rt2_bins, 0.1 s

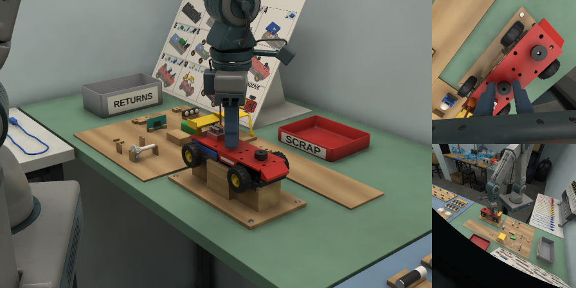R 167 -388 98, 0 0 -100, -98 20 0, 27. Base. Camera -752 -260 476, 92 -10 -39, -11 -99 -1

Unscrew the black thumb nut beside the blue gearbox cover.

0 128 128 128 128 128 87 192 128 128 128
